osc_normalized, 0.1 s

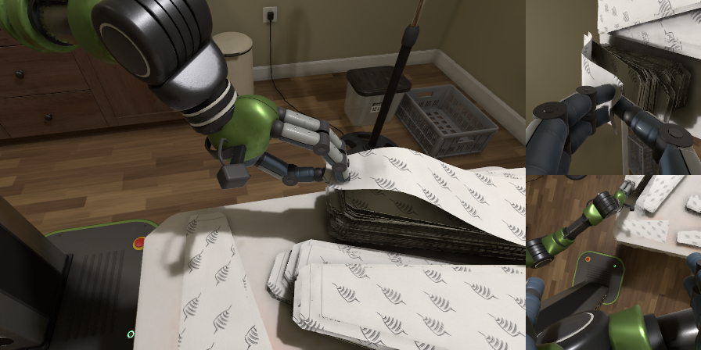R 217 -247 1389, 33 20 -92, 31 -95 -9, 126, tips 0 -75 146, 12 74 147, -12 74 147. L 584 -177 852, 87 -29 -40, -38 13 -91, 0, tips 0 6 147, 12 -7 148, -12 -6 148. Camera 463 -401 1115, 11 66 -75, 99 -17 -1

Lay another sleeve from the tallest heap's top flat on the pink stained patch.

[0.000, 0.000, 0.000, 0.000, 0.000, 0.000, -1.00, 0.000, 0.000, 0.000, 0.000, 0.000, 0.000, 0.000, 0.000, 0.000, -0.030, 0.010, 0.108, -0.011, -0.029, -0.021, 1.00, 0.000, 0.000, 0.000, 0.000, 0.000, 0.000, 0.000, 0.000, 0.000]
